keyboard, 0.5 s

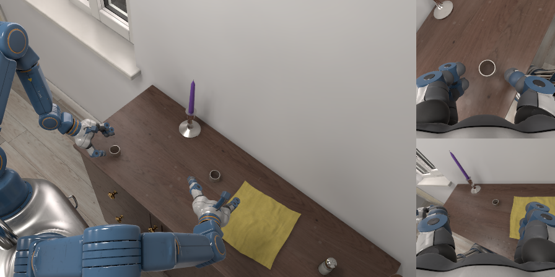R 94 995 489, 11 45 89, 87 39 -31, 115, tips 0 -72 116, 15 70 117, -15 70 117. L -289 1206 789, 71 70 3, -14 18 -97, 58, tips 0 41 116, 15 -39 117, -15 -39 117. Camera 1286, 7 82 56, 100 -8 0

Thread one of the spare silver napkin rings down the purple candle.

L> d6 f8 j1 x3 thumb 0 1 1
